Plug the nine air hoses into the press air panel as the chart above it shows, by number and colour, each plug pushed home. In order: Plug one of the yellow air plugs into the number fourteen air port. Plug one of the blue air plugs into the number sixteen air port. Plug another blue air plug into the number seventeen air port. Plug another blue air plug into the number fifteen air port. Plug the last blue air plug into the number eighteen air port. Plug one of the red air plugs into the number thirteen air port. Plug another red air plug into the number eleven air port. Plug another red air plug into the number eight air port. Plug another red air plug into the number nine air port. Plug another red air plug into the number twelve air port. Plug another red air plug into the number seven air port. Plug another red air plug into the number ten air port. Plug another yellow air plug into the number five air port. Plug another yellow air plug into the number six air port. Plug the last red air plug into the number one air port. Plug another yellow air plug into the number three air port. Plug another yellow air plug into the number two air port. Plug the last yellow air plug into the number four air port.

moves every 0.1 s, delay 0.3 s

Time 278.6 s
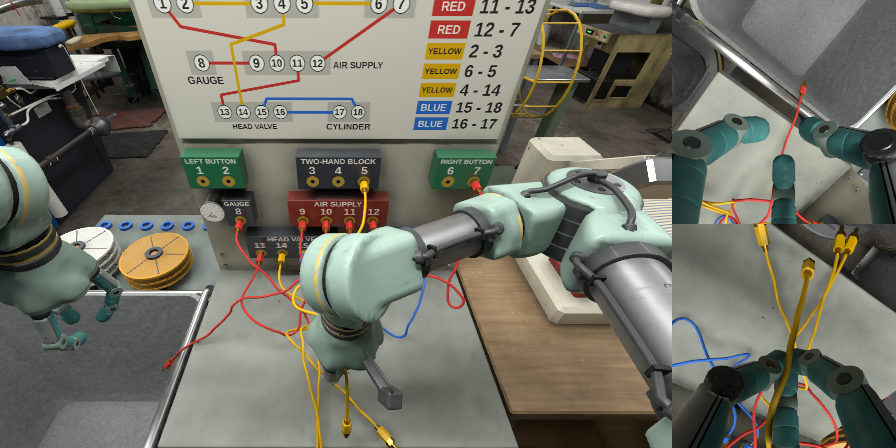C540 R503620309499599514400499497000t500496648i506505649m494505648e571560321 L411603315487599505407486534027t500521646i518490646m482489646e364556270 E500540

hold
hold
hold
hold
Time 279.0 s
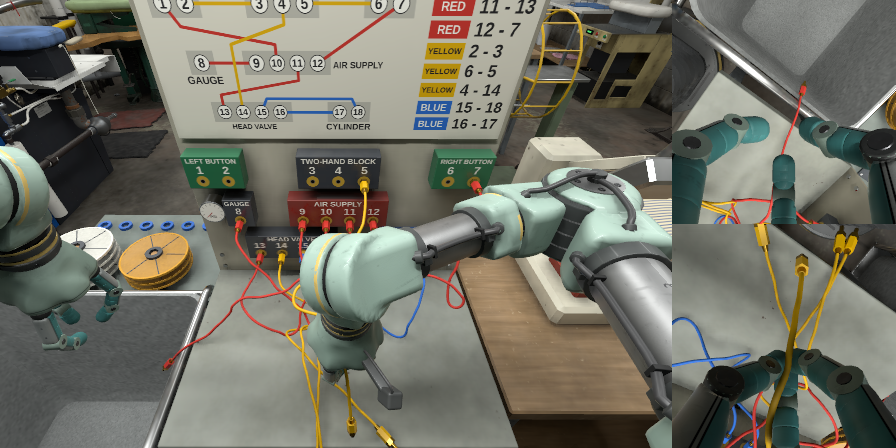C540 R503620309499599514400499497000t500496648i506505649m494505648e571560321 L411603315487599505407486534027t500521646i518490646m482489646e364556270 E500540

hold
hold
hold
hold
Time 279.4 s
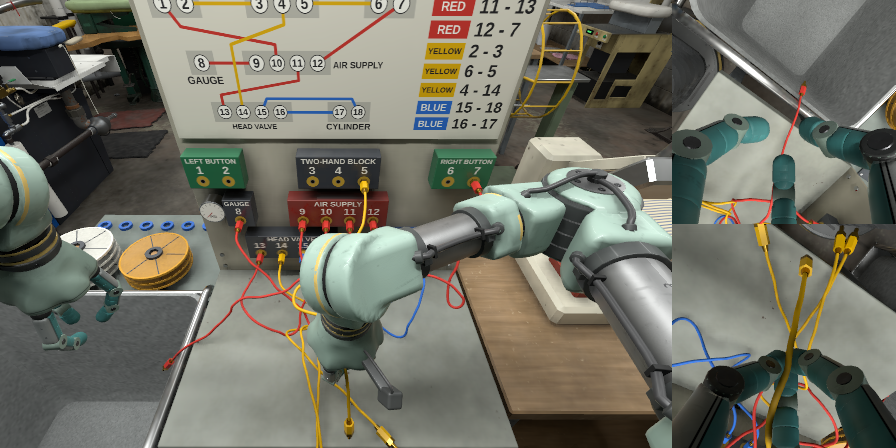C540 R503620309499599514400499497000t500496648i506505649m494505648e571560321 L411603315487599505407486534027t500521646i518490646m482489646e364556270 E500540

hold
hold
hold
hold
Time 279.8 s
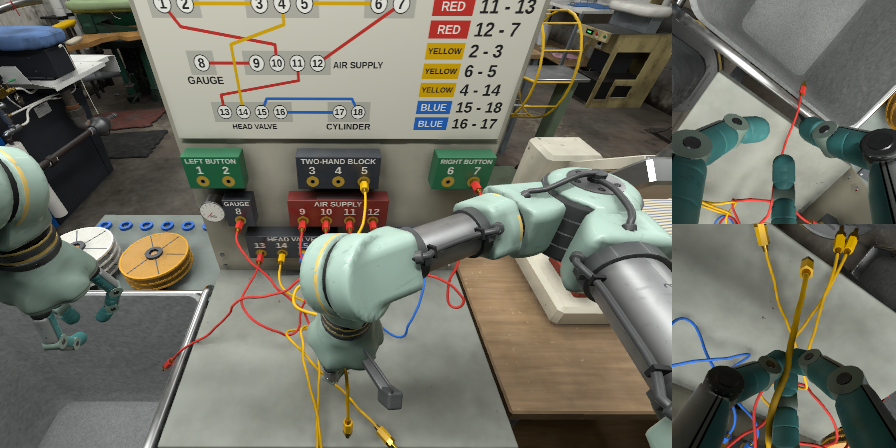C540 R503620309499599514400499497000t500496648i506505649m494505648e571560321 L411603315487599505407486534027t500521646i518490646m482489646e364556270 E500540

hold
hold
hold
hold
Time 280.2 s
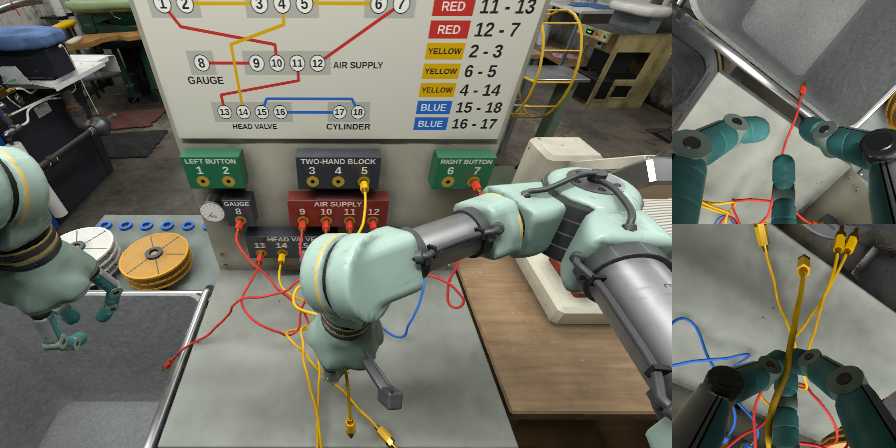C540 R503620309499599514400499497000t500496648i506505649m494505648e571560321 L411603315487599505407486534027t500521646i518490646m482489646e364556270 E500540

hold
hold
hold
hold
